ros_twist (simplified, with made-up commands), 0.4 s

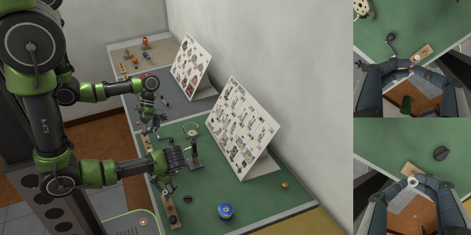R 285 -143 846, 0 0 -100, 64 -77 0, 14, tips 0 -17 145, 12 15 146, -12 15 147. L 321 150 907, 4 1 -100, -72 -70 -4, 4, tips 0 11 128, 12 -10 131, -12 -12 131. Base. Camera 217 -796 1725, 18 76 -62, 94 -31 -10

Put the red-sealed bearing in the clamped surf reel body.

right_twist: {linear: {x: 0.000, y: 0.000, z: 0.000}, angular: {x: 0.00, y: 0.00, z: 0.00}}
right_gripper: {position: 0.001}
right_thumb: {thumb_x: 0.000, thumb_y: 0.000, thumb_z: 0.000}
right_index: {index_x: 0.000, index_y: 0.000, index_z: 0.000}
right_middle: {middle_x: 0.000, middle_y: 0.000, middle_z: 0.000}
left_twist: {linear: {x: 0.053, y: -0.209, z: 0.137}, angular: {x: -0.01, y: 0.07, z: 0.39}}
left_gripper: {position: 0.000}
left_thumb: {thumb_x: 0.000, thumb_y: 0.000, thumb_z: 0.000}
left_index: {index_x: 0.000, index_y: 0.000, index_z: 0.000}
left_middle: {middle_x: 0.000, middle_y: 0.000, middle_z: 0.000}
cmd_vel: {linear: {x: 0.000, y: 0.000}, angular: {z: 0.000}}
